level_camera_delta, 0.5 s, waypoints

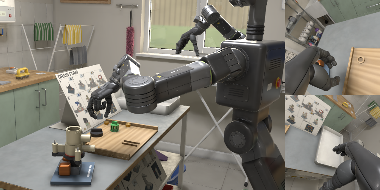R 236 170 1681, 0 100 0, -79 0 61, 96, tips 15 -12 123, 21 106 124, 4 106 125, -13 107 122, -28 104 102. L -151 381 1239, 0 100 -1, 94 0 35, 28, tips 15 -25 125, 23 -68 125, 7 -69 125, -10 -41 66, -21 -39 60. Base. Camera 539, 1 23 97, 100 -4 0

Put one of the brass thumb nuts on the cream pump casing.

R500500501 L561552683501539500500t500500500i500500500m500500500r500500500l500500500 B500500500
